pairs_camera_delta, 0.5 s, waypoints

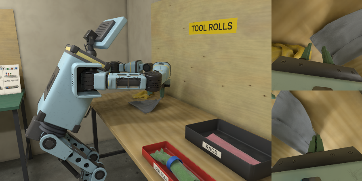R 186 35 1539, 3 92 39, 98 5 -20, 3. L 115 22 1745, 7 98 19, -45 20 -87, 35. Base. Camera 501, -2 -97 -24

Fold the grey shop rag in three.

R: position x=+0 y=+0 z=+0 grip=+3 | L: position x=+11 y=+40 z=+7 rotation rx=+1.9 ry=-3.1 rz=+2.1 | base forward=+0 left=+0 turn_left=+0.0
